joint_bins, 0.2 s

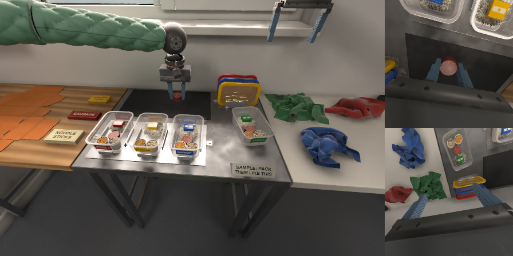R joints 125 49 -102 105 -65 98 -125, 710 -246 1138, 0 0 -100, 0 100 0, 110. L joints 113 39 -110 111 104 -79 67, 718 114 915, 1 0 -100, 0 100 0, 37. Torso joints 503. Head 5 42. Camera 146 5 1268, 73 6 -68, 8 -100 0

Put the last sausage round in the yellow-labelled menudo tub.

128 128 128 128 128 128 128 255 133 141 127 149 127 128 137 81 129 128 128
